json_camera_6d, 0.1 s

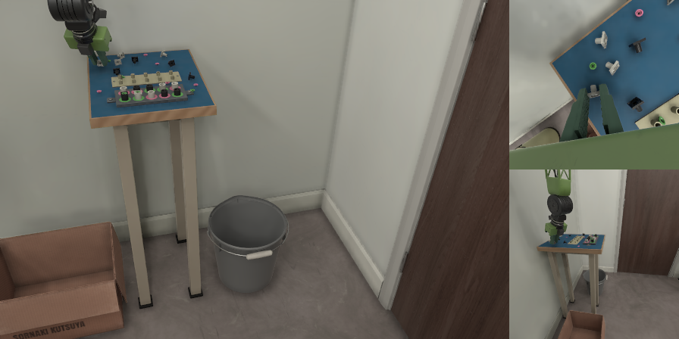R -453 -314 1422, 2 42 91, 99 9 -7, 19. Camera 1401, 4 -81 -58
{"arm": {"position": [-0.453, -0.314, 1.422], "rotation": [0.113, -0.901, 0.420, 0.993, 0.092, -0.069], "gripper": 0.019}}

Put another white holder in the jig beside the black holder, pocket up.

{"arm": {"position": [-0.449, -0.320, 1.409], "rotation": [0.064, -0.871, 0.486, 0.997, 0.040, -0.060], "gripper": 0.014}}
